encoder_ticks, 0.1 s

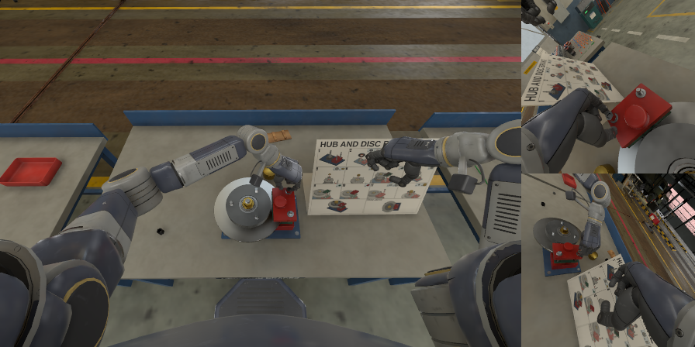R joints 83 47 -55 113 77 -101 -33, 383 -310 312, 0 0 -100, 70 71 0, 16, tips 17 25 107, 17 69 108, 6 43 74, -10 40 66, -21 39 60. L joints 12 54 -79 71 81 -62 -52, 439 -89 142, 0 0 -100, 16 99 0, 11, tips 15 -29 124, 14 -68 126, 7 -43 74, -10 -40 66, -21 -39 60. Torso joints 729. Base. Head 0 57. Camera 104 -2 756, 54 0 -84, 0 -100 0
2987,2580,1424,3335,2924,898,1677,16,17,25,107,17,69,108,6,43,74,-10,40,66,-21,39,60,2187,2665,1154,2853,2967,1345,1461,11,15,-29,124,14,-68,126,7,-43,74,-10,-40,66,-21,-39,60,729,0,0,2048,2049,2699

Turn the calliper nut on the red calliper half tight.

2987,2580,1424,3336,2925,898,1677,16,17,24,107,17,69,108,6,44,73,-10,40,66,-22,39,59,2199,2650,1131,2906,2937,1352,1510,9,15,-29,124,15,-64,125,6,-43,74,-10,-40,66,-22,-39,59,728,0,0,2048,2049,2699
